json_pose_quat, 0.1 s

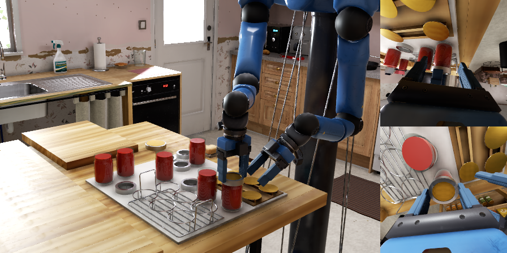R 555 153 118, 0 0 -100, -99 13 0, 69. L 480 183 106, 68 -28 -68, 38 93 0, 76. Base. Camera 1476 1027 669, -62 -72 -30, -76 65 1
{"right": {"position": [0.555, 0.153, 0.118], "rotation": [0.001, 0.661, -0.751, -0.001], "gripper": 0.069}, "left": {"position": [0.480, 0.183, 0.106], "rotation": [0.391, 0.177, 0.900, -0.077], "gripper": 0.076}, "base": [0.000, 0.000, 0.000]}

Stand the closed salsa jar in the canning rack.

{"right": {"position": [0.556, 0.153, 0.116], "rotation": [0.001, 0.463, -0.886, -0.001], "gripper": 0.060}, "left": {"position": [0.498, 0.177, 0.089]}}
